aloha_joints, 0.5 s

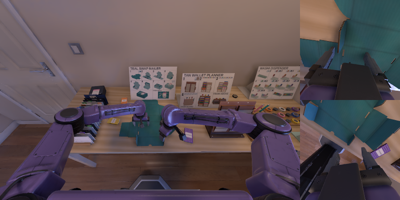R joints 80 43 87 124 -69 -104 67, 374 -95 139, 0 1 -100, 73 -68 0, 70. L joints 78 22 74 81 -75 -81 86, 511 67 15, 0 0 -100, 1 -100 0, 93. Torso joints 799. Base. Head 0 48. Camera 125 0 714, 67 0 -74, 0 -100 0
[1.365, 0.378, 1.292, 1.410, -1.313, -1.413, 1.502, 0.99, 1.400, 0.750, 1.524, 2.164, -1.199, -1.809, 1.165, 0.74, 0.799, 0.000, 0.000, 0.000, 0.000, 0.836]

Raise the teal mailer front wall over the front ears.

[1.348, 0.367, 1.289, 1.387, -1.323, -1.398, 1.490, 1.00, 1.166, 0.738, 1.440, 2.264, -1.502, -1.757, 0.549, 0.74, 0.799, 0.000, 0.000, 0.000, -0.001, 0.835]
